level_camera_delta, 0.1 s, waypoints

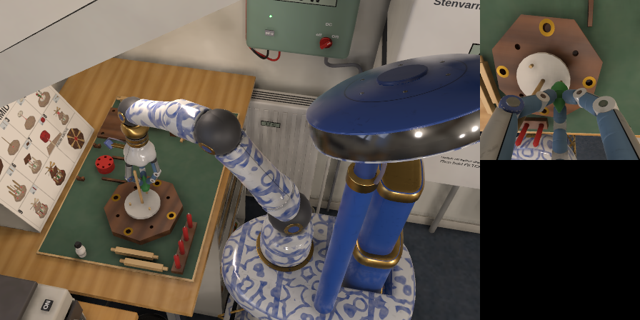R -276 1144 883, -2 100 -9, 71 8 70, 10, tips 0 -14 146, 10 6 146, -11 7 146. Base. Camera 2062, 0 77 64, 100 0 0

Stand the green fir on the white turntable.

R500509500500500500490t500506497i493497496m508496496 B500500500
